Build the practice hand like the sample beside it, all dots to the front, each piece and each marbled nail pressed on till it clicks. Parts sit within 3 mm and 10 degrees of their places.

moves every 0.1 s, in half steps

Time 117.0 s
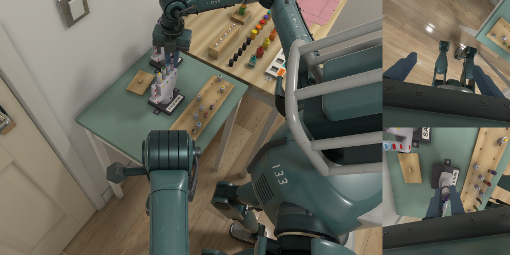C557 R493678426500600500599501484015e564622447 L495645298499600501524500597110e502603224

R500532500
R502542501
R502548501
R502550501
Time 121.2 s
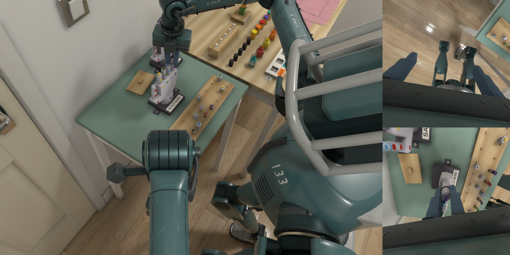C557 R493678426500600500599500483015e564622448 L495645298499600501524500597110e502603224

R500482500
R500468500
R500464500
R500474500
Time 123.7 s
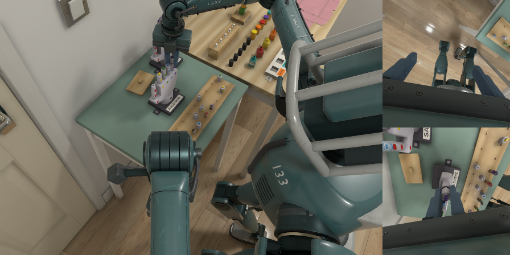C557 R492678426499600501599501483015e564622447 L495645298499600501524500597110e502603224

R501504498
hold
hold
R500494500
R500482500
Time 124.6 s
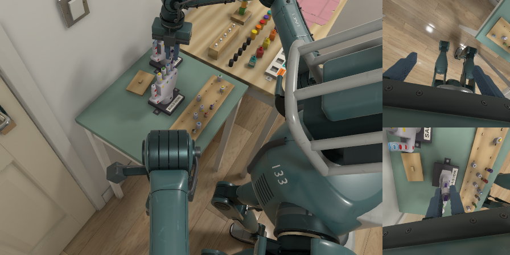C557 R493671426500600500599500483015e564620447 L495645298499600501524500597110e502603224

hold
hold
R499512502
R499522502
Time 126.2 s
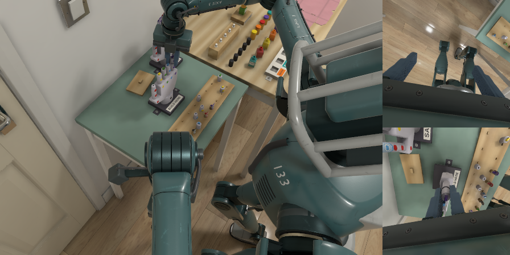C557 R493678427497600502598503483015e565623448 L496645298499600501524500597110e502603224

R502538501
R502524501
R502514501
R502506501e497494498
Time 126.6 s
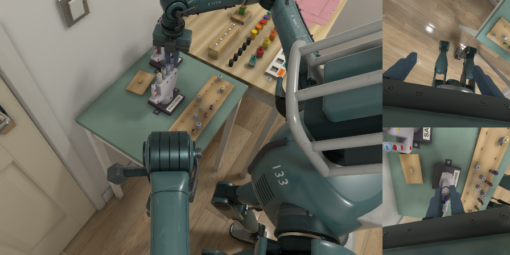C557 R493678427499600501599501483015e564623448 L495645298499600501524500597110e502603224

R502504501e497492498
hold
hold
hold
R500494500
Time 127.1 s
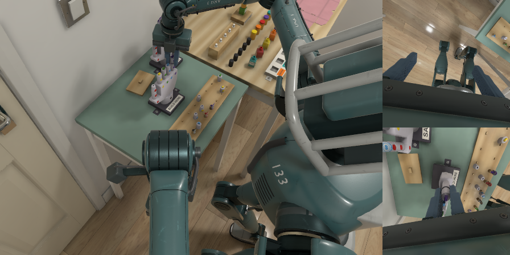C557 R493678427500600500599500483015e564622448 L495645298499600501524500597110e502603224

R500482500
R498468499
R499464497
R501476498
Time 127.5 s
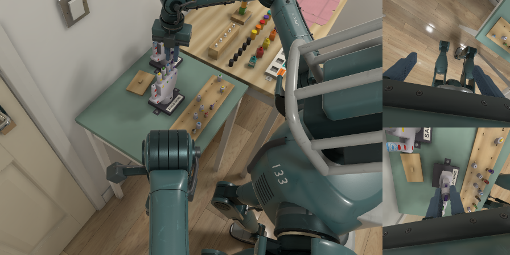C557 R493672426500600500599500483015e564621447 L495645298499600500524500597110e502603224

hold
R500500500
R500500500
R500502500
R500512500
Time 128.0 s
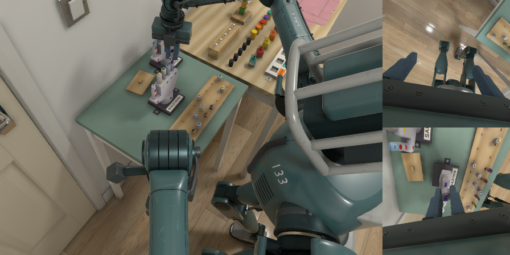C557 R493671426500600500599500483015e564620447 L495645298499600500524500597110e502603224

R500522500
R500526500500502500500
R500524500
R500520500
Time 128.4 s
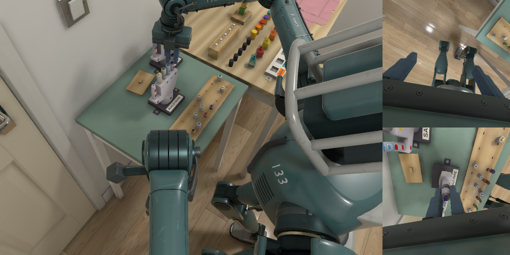C557 R493676426500600500598500483015e564622447 L495645298499600500524500597110e502603224

R500514500
R498508499
R500506500
R500504500
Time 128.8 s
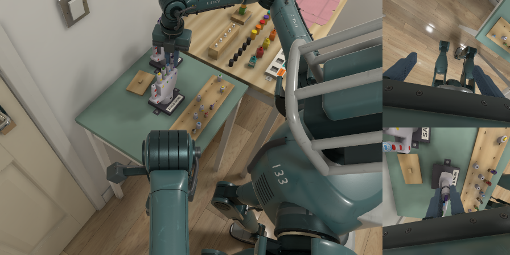C557 R493677426500600500598500482015e564622448 L495645298499600501524500597110e502603224

hold
hold
R500504500500500500510
R500502500500500500504
hold
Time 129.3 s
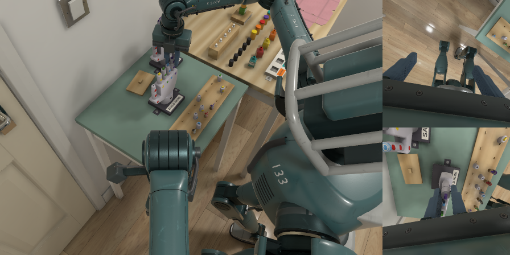C557 R493678426500600500598500482019e564623448 L495645298499600500524500597110e502603224

hold
hold
hold
R500498500
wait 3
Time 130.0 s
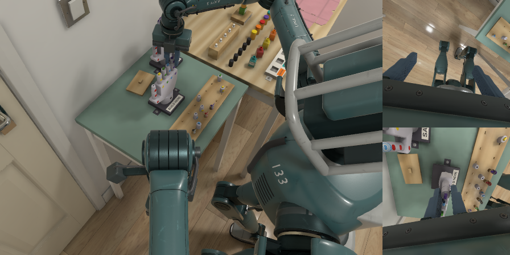C557 R493678426500600500598500482019e564623448 L495645298499600501524500597110e502603224

R499498502500506500504
R499494502500516500500
R499492502500530500500
R501492503500540500500
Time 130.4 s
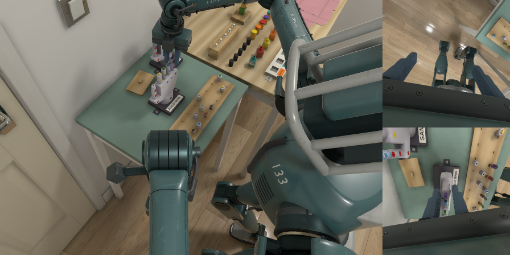C557 R493676427500600500595500468023e564622448 L495645298499600500524500597110e502603224

R501494503500548500500e502490497
R501496503500548500500
R499496502500532500500
R500498500500512500477
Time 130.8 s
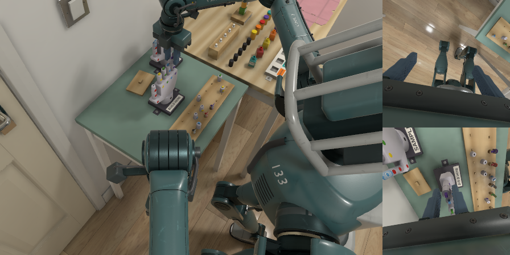C557 R493675427500600500583500444023e564621447 L495645298499600501524500597110e502603224

hold
hold
hold
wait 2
R500510500
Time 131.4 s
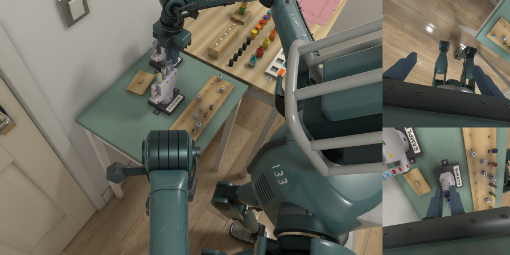C557 R493675427500600500583500444015e564621447 L495645298499600500524500597110e502603224

R500518500
R500526500
R500532500
R500532500
R500530500
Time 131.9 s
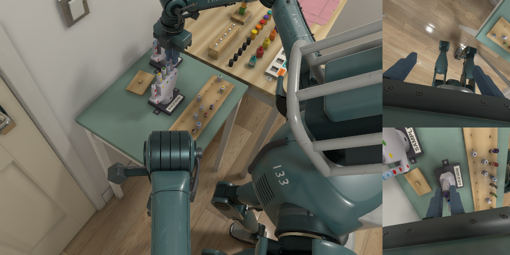C557 R493676427499600501583501444015e564621447 L495645298499600501524500597110e502603225

R500520500
R500510500
R500500500
R500492500
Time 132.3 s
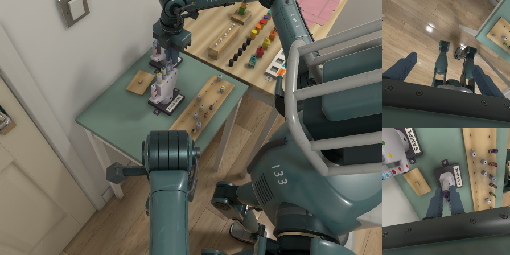C557 R493676427500600500583500444015e564621447 L495645298499600501524500597110e502603224

hold
R500490500
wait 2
R500490500500500500510
R500490500500500500508
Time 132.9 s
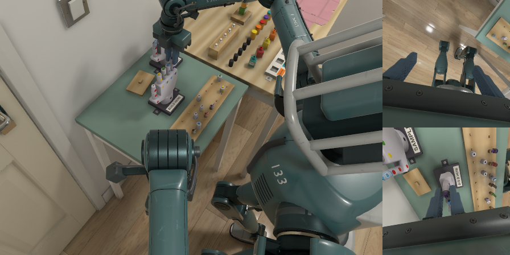C557 R493676427500600500583500444015e564621447 L495645298499600500524500597110e502603225

hold
hold
R502498501500498500500
R503482499500496500500
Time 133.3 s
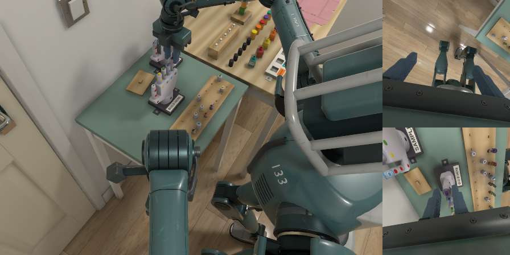C557 R493674427500600500583500444023e564621447 L495645298499600500524500597110e502603225

R503464495500486500500
R508454486500470500500
R518464474500452500500
R529484459500438500500e513494501
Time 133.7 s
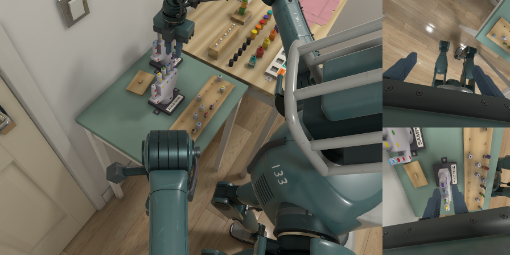C557 R495666424500600500592500462023e566619447 L495645298499600500524500597110e502603225

R533508452501428498500e514500504
R534524451501424498500
R533536452498424499497
R532540454498424499500
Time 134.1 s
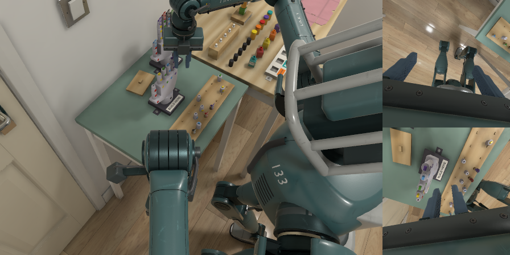C557 R502670414500600500599500514023e568621448 L495645298499600501524500597110e502603224

R530540457500424500500
R528542456500422500500
R527544458500422500500e499508502
R529546459498424499500
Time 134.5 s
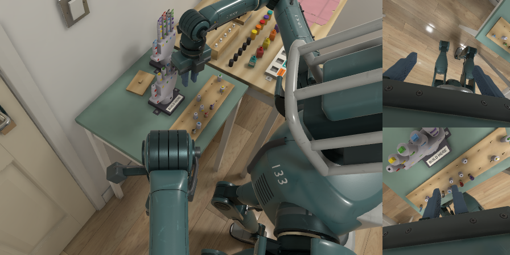C557 R508679406500600500576500565020e568624449 L495645298499600500524500597110e502603224

R528546461500424500500
R527548463500424500500
R523550465500424500500
R522552467500424500500
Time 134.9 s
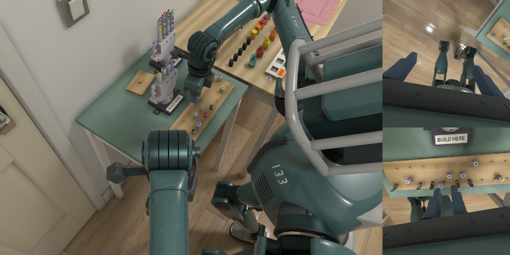C557 R513689398500600500531500595020e567627449 L495645298499600500524500597110e502603224

R520556470500430500500e481510496
R519560476500442500500
R513558482500458500500
R508552491500476500500
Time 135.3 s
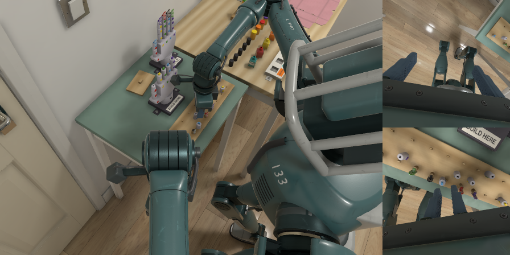C557 R517701393500600500489500599020e563630449 L495645298499600501524500597110e502603224

R502538497500488500500
hold
R500504500
hold
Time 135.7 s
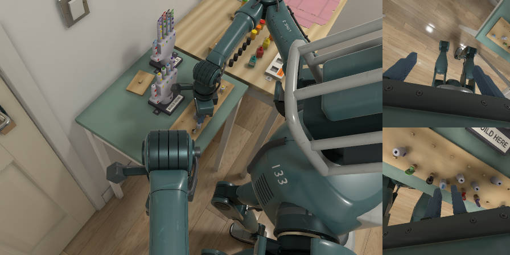C557 R517706392500600500484500599020e562632449 L495645298499600501524500597110e502603224

hold
R503518495498504499500
R504536489498506499500
R503544490
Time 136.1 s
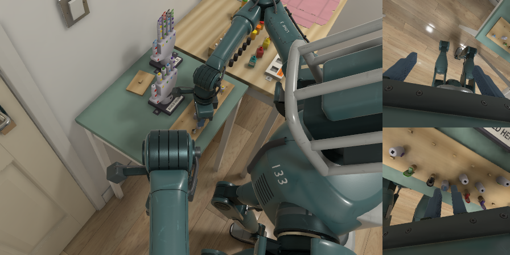C557 R518711391500600499487501599020e560633449 L495645298499600500524500597110e502603224

R502538497
R500528500
R500516500502500501480
hold
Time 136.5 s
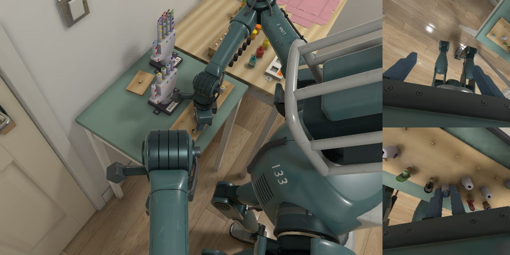C557 R518716391500600500487500599016e558636448 L495645298499600500524500597110e502603224

R500502500500500500500
hold
R500498500
R500486500500504500500e501488498
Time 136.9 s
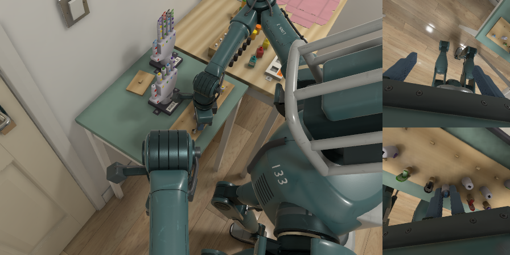C557 R518715391500600500487500599015e558636448 L495645298499600500524500597110e502603224

R498470503500510500500
R488446512500524500500
R479430523500542500500
R469418533500560500500
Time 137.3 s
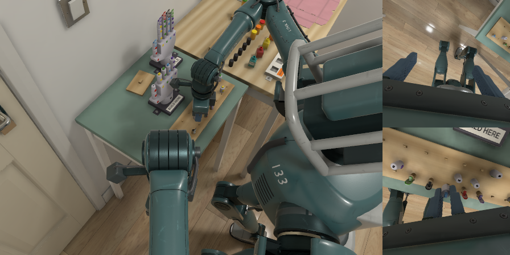C557 R515703394500600500509500600015e562632449 L495645298499600500524500597110e502603224

R462416540500570500500
R459416545500576500500e515470498
R458418547500578500500
R456420546501578498500
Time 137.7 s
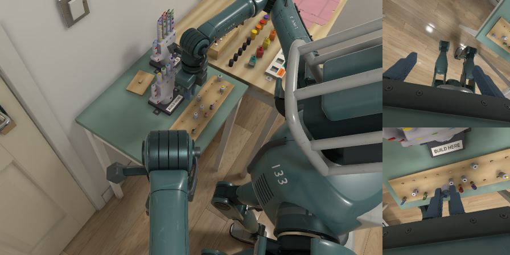C557 R507686403500600500560501580015e565626449 L495645298499600501524500597110e502603224

R455420548501578498500
R454422549500578500500
R454424549502578501500e493466489
R454428549502576501500
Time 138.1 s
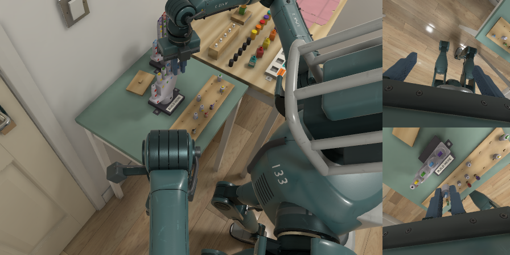C557 R497670413500600500593500536015e564621447 L495645298499600500524500597110e502603224

R454434549502574501500
R461456542500562500500
R472480532500544500500
R484510519500524500500
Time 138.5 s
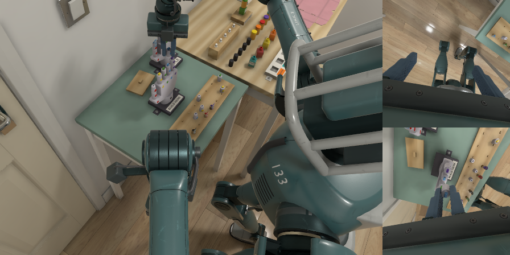C557 R490662421500600500600500497015e560616444 L495645298499600500524500597110e502603224

R493528508502510501500
R499526502
hold
R500500500500500500500
hold
R500502500
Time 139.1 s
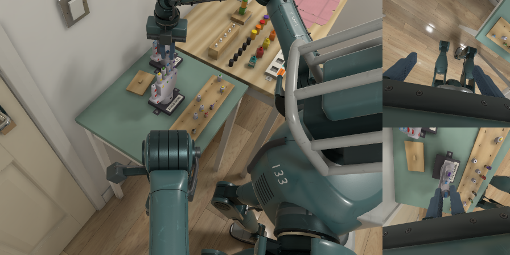C557 R489666421500600500600500494015e560618445 L495645298499600500524500597110e502603224

R501510498
R501520498
R502526501
R500526500
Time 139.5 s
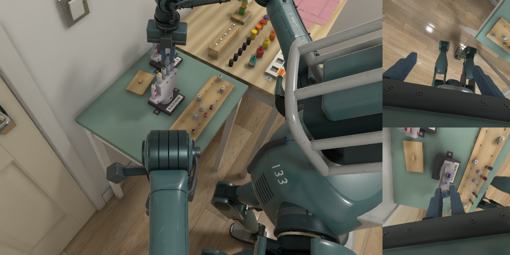C557 R490669421500600500600500494015e560619445 L495645298499600501524500597110e502603224

R500520500
R500514500
R500512500
R500514500
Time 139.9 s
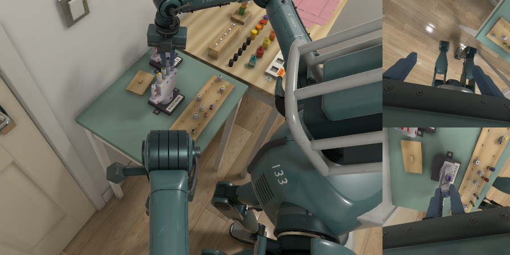C557 R490673421500600500600500494015e560620446 L495645298499600501524500597110e502603224

R500518500
R502520501
R502526501
R502532501
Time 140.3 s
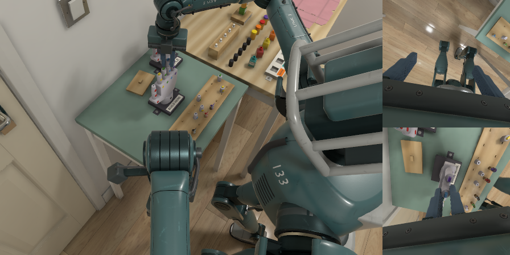C557 R489674421499600501600501494015e560621446 L495645298499600501524500597110e502603224

R502532501
R502530501
R502520501e498500499
R502510501e501496498
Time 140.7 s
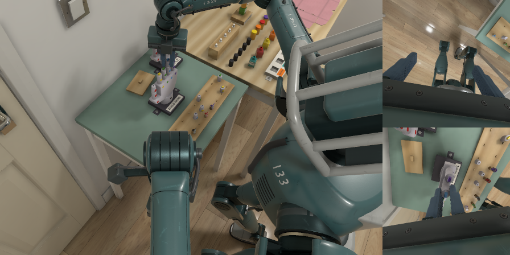C557 R489674421499600501600501494015e560620446 L495645298499600501524500597110e502603224

R502500501e501494498
R502492501
R500490500
hold
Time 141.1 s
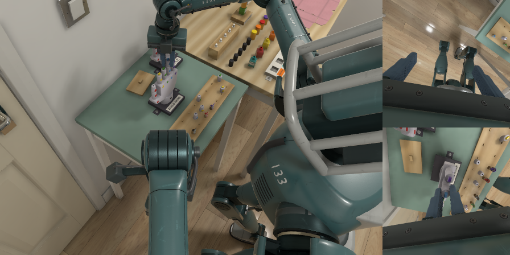C557 R489674421500600500600500494015e560620445 L495645298499600500524500597110e502603224

hold
R500490500500500500510
R502490501500500500505
hold
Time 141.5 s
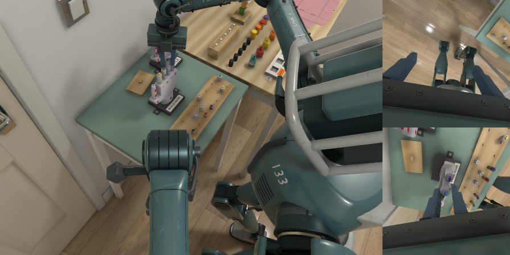C557 R490672421500600500600500494020e560619445 L495645298499600501524500597110e502603225

hold
R500496500
R501480498
R504462500
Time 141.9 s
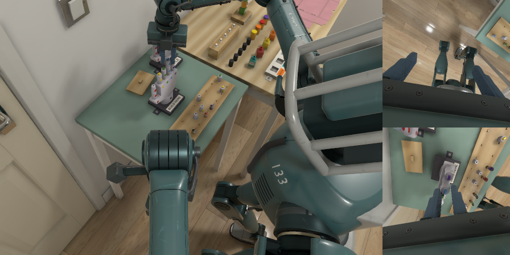C557 R490670421500600500600500494020e560619445 L495645298499600500524500597110e502603224

R512450507
R533458520500502500500
R558482532500506500500
R578512542500512500500
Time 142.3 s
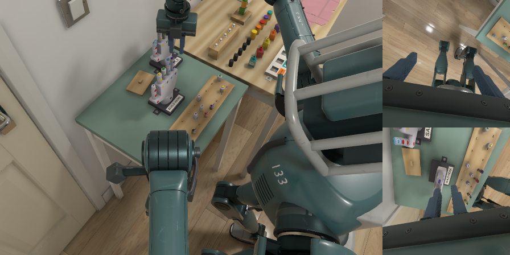C557 R498663426500600500600500491020e567619447 L495645298499600501524500597110e502603224

R585538544500522500500
R585552544500532500503
R582558542501536498500
R579562543501538498500
